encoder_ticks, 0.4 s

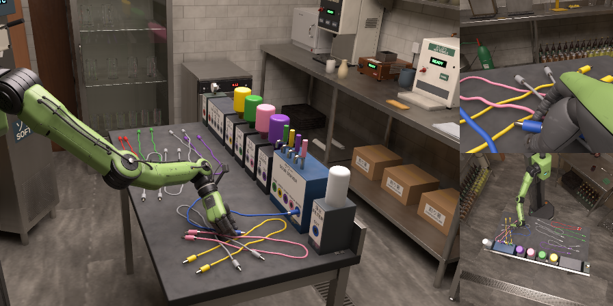R joints 11 48 53 -88 158, 304 -712 17, 16 -57 -81, -97 -26 0, 12, tips 15 27 124, 15 65 125, 6 44 74, -10 40 66. Torso joints 779. Base. Camera -840 -1041 845, 86 27 -42, 31 -95 4
2170,2592,2657,1044,3841,12,15,27,124,15,65,125,6,44,74,-10,40,66,779,0,0,2048

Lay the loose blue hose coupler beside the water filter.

2170,2590,2645,1055,3842,14,15,28,125,13,69,125,6,44,74,-10,41,66,779,0,0,2048
